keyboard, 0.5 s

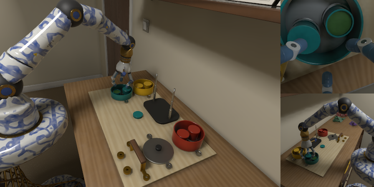R -89 510 893, -16 99 5, -89 -16 43, 64, tips 0 -41 146, 34 20 146, -35 20 146. Base. Camera 589, 3 54 84, 100 -5 0

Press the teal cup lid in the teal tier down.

> a2 f9 w2 i1 x1
